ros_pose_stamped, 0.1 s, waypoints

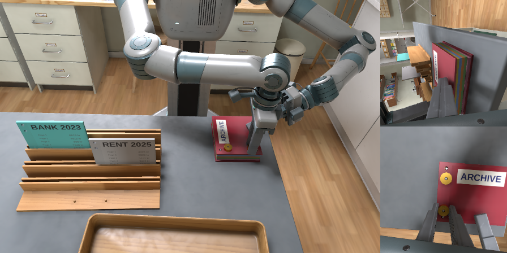R 613 168 856, 0 0 -100, -100 5 -1, 24. L 529 181 853, 30 -88 -38, -14 36 -92, 0. Base. Camera 1159 -49 1479, -71 4 -71, 1 100 5
right_pose: {position: {x: 0.6133, y: 0.1682, z: 0.8564}, orientation: {x: -0.688, y: 0.726, z: -0.003, w: 0.001}}
right_gripper: {position: 0.0238}
left_pose: {position: {x: 0.5289, y: 0.1811, z: 0.8531}, orientation: {x: -0.142, y: 0.819, z: -0.549, w: 0.085}}
left_gripper: {position: 0.0000}
base: {forward: 0.0000, left: 0.0000, turn_left: 0.000}

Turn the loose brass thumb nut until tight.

right_pose: {position: {x: 0.6134, y: 0.1690, z: 0.8567}, orientation: {x: -0.726, y: 0.688, z: -0.002, w: 0.000}}
right_gripper: {position: 0.0146}
left_pose: {position: {x: 0.5287, y: 0.1807, z: 0.8387}, orientation: {x: -0.149, y: 0.829, z: -0.534, w: 0.071}}
left_gripper: {position: 0.0002}
base: {forward: -0.0003, left: -0.0008, turn_left: 0.000}
